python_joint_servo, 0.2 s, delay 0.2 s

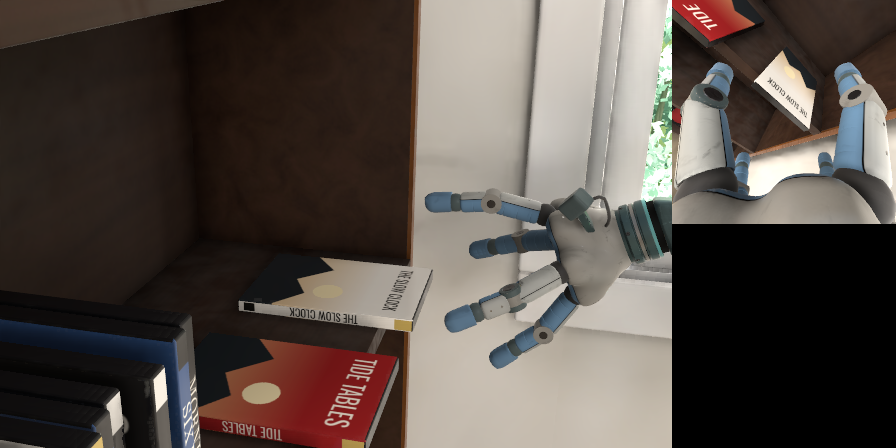R joints 66 -98 11 145 -15 -41 75, 485 152 35, 65 63 -41, 70 -72 0, 160, tips 0 -93 158, 93 0 158, 0 93 158, -93 0 158. Torso joints 419. Camera -116 663 387, 81 -47 -35, -50 -87 0
arm.servo_j([1.155, -1.711, 0.198, 2.539, -0.260, -0.717, 1.308])
arm.gripper.move(0.160)
arm.move_thumb(0.000, -0.093, 0.158)
arm.move_index(0.093, 0.000, 0.158)
arm.move_middle(0.000, 0.093, 0.158)
arm.move_ring(-0.093, 0.000, 0.158)
torso.move(0.419)

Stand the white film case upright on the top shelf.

arm.servo_j([1.179, -1.728, 0.247, 2.483, -0.278, -0.712, 1.288])
